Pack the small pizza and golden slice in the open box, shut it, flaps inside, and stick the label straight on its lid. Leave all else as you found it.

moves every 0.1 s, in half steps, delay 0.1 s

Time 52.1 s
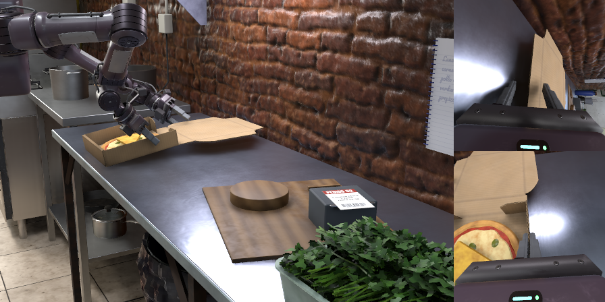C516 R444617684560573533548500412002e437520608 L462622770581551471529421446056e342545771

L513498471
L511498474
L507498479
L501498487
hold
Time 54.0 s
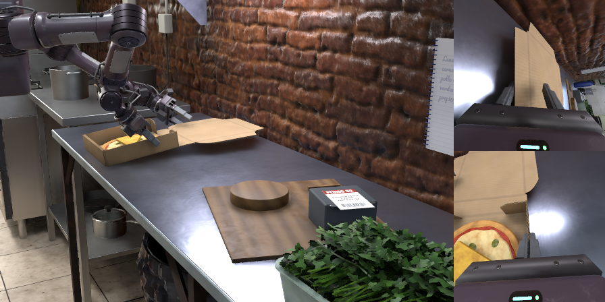C516 R444618684558575532548501412002e437520609 L465619765583544465513425435054e343546771

R500512500495500507500 L470428485531532479493e487450520
R501512498494500508500 L468422479532530481500
R500514500495500511500 L465426476532530486500
R500514500495500511500 L461430474534530491500
R500514500494498508500 L459434474535530494500e473438512
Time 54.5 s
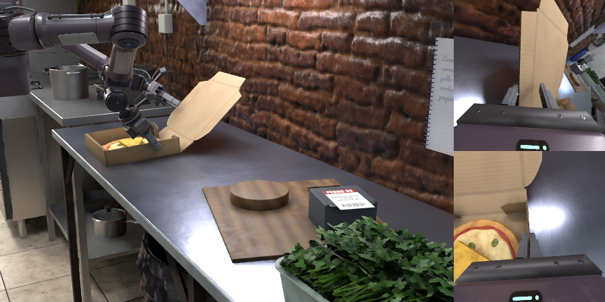C516 R445622685553580528547500412002e437521609 L456601762579540453478448418042e336531777

L459440474536530498500e474446509
L458444475535532504500e486450503
R497498497500500500500 L459446474535534509500e490448498
L459450474535532511500e496450494
R499498497 L458454475537532510500e500448491
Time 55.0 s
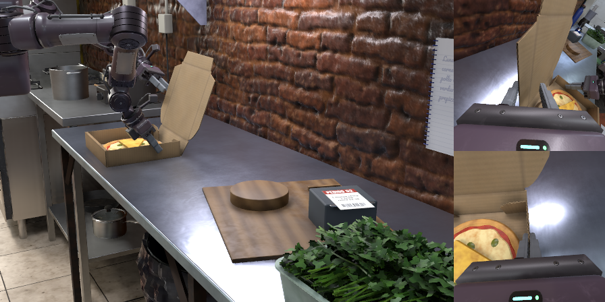C516 R445624685549583526547500412002e437521610 L445586756564557448453476415042e328515779

L459458480537530510500e505452489
L458464482537530510500e510456487
L460470482539528510500e513460486
L459472484540528509500e514458482
L458474486542528509500e514460482
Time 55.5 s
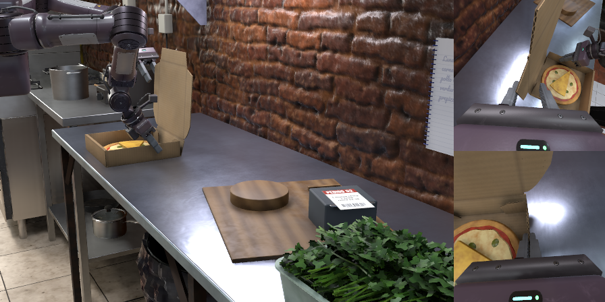C516 R445624685549583526547500412002e437521610 L434576752545578457432499427042e326503777

L459474489542526509500
L461476490539526510500
L466480492534522508500
L475482493525516507500
L485490495514508504500
